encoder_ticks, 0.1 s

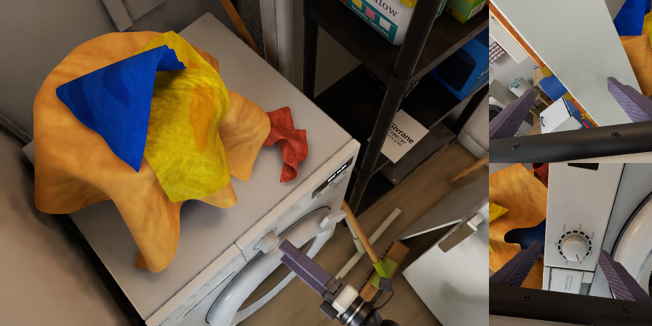R joints -22 26 -39 104 -110 -38 32, 410 -131 790, 98 18 -2, -2 1 -100, 102. L joints 12 66 63 144 -90 91 3, 364 347 1276, 95 -18 -24, -27 -86 -43, 128. Torso joints 358. Camera 239 -13 1756, 38 -17 -91, -60 -79 -11
1796,2349,1599,3232,795,1610,2411,102,2184,2797,2759,3684,1022,3085,2087,128,358

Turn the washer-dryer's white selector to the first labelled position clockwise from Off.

1859,2333,1541,3162,808,1556,2524,102,2184,2796,2760,3684,1022,3086,2086,128,358
